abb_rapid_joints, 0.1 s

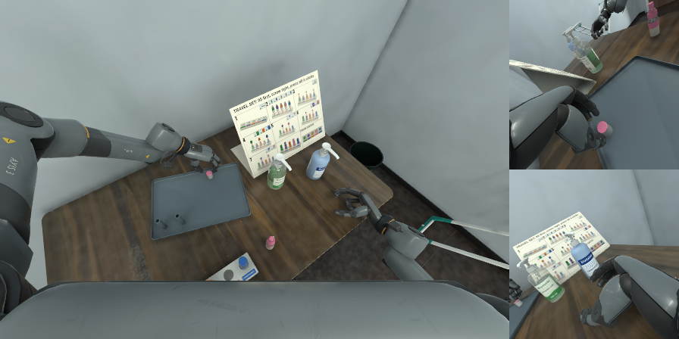R joints -24 40 -14 81 -28 38 124, 411 -300 65, 24 88 -40, 97 -26 1, 54, tips 17 11 123, 27 82 125, 6 82 125, -13 40 67. L joints 73 51 -126 71 5 32 61, 557 188 59, 0 0 -100, -17 99 0, 34, tips 17 -22 124, 26 -72 125, 6 -72 125, -13 -40 66. Torso joints 736. Base. Head 0 57. Camera 120 0 727, 55 0 -84, 0 -100 0
T_ROB_R: MoveAbsJ [-24.1,40.0,-14.2,80.8,-28.3,38.5,124.2], vmax, fine, tool0;
T_ROB_R: g_MoveTo 54.2;
T_ROB_R: Set_thumb [16.8,11.1,123.3];
T_ROB_R: Set_index [26.7,81.9,124.7];
T_ROB_R: Set_middle [5.6,81.6,124.8];
T_ROB_R: Set_ring [-13.1,40.3,67.1];
T_ROB_L: MoveAbsJ [73.4,51.4,-126.2,71.2,4.9,32.4,60.6], vmax, fine, tool0;
T_ROB_L: g_MoveTo 34.0;
T_ROB_L: Set_thumb [17.0,-21.7,123.9];
T_ROB_L: Set_index [25.8,-72.3,125.1];
T_ROB_L: Set_middle [5.6,-72.1,124.6];
T_ROB_L: Set_ring [-13.1,-40.0,66.5];
Set_torso [735.6];
Set_base [0.0,0.0,0.0];
Set_head [-0.1,57.0];

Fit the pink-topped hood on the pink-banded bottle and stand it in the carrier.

T_ROB_R: MoveAbsJ [-24.1,40.0,-14.3,80.8,-28.3,38.4,124.2], vmax, fine, tool0;
T_ROB_R: Set_thumb [16.9,11.2,123.7];
T_ROB_R: Set_index [26.4,81.8,124.7];
T_ROB_R: Set_middle [5.6,81.0,124.3];
T_ROB_R: Set_ring [-13.2,40.3,66.7];
T_ROB_L: MoveAbsJ [70.8,50.0,-125.3,69.5,5.4,31.8,59.3], vmax, fine, tool0;
T_ROB_L: g_MoveTo 33.9;
T_ROB_L: Set_thumb [17.1,-21.6,123.9];
T_ROB_L: Set_index [26.3,-72.3,125.0];
T_ROB_L: Set_middle [5.6,-72.3,124.9];
T_ROB_L: Set_ring [-13.3,-40.6,65.7];
